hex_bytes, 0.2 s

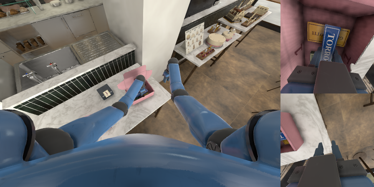R 256 739 572, 0 100 0, 87 0 49, 30. L 2 826 476, 0 100 0, 49 0 -87, 39. Base. Head 0 60. Camera 866, 0 87 50, 100 0 0

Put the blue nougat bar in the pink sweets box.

800800800800800800AE980180382A7FB7FB800708800800800800800
